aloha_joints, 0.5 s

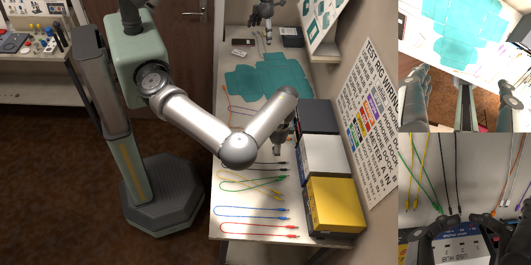R joints 108 71 -111 112 -76 4 61, 476 -379 938, 9 9 -99, 34 93 12, 13, tips 0 -16 129, 23 103 129, 0 15 131, -23 103 129. L joints 132 3 -128 70 -74 51 -121, 602 65 1162, 0 0 -100, 0 -100 0, 126, tips 0 76 145, 23 -74 147, 0 -74 147, -23 -74 147. Torso joints 731. Base. Camera -3 -928 1891, 18 59 -79, 95 -32 -2
[2.311, 0.052, -2.237, 1.214, -1.298, 0.896, -2.113, 1.00, 0.000, 0.076, 0.145, 0.023, -0.074, 0.147, 0.000, -0.074, 0.147, -0.023, -0.074, 0.147, 1.879, 1.238, -1.943, 1.958, -1.333, 0.069, 1.063, 0.10, 0.000, -0.016, 0.129, 0.023, 0.103, 0.129, 0.000, 0.015, 0.131, -0.023, 0.103, 0.129, 0.731, 0.000, 0.000, 0.000]

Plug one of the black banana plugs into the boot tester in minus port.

[2.312, 0.054, -2.237, 1.217, -1.298, 0.895, -2.113, 1.00, 0.000, 0.076, 0.145, 0.023, -0.074, 0.147, 0.000, -0.074, 0.147, -0.023, -0.074, 0.147, 1.880, 1.238, -1.943, 1.961, -1.333, 0.068, 1.066, 0.10, 0.000, -0.016, 0.129, 0.023, 0.103, 0.129, 0.000, 0.015, 0.131, -0.023, 0.103, 0.129, 0.731, -0.002, -0.027, 0.045]
